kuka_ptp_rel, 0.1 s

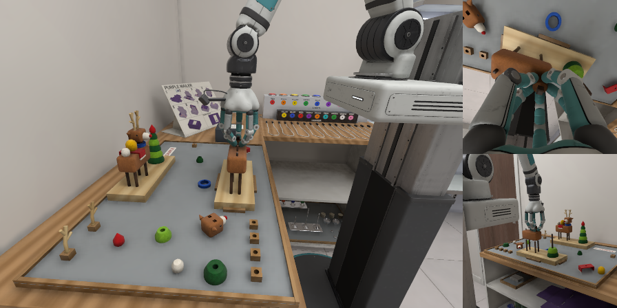R joints -12 23 129 1 27 137, 452 85 1044, 0 0 -100, -58 -81 -1, 20, tips 0 -18 146, 17 -6 147, 11 15 146, -11 15 146, -17 -6 146. Torso joints 860. Base. Camera 444 677 1249, 4 -92 -39, -100 -6 3

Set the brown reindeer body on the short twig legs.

PTP_REL {A1 -0.04, A2 0.41, A3 -0.10, A4 0.01, A5 -0.32, A6 0.03}
GRIP(5.8)
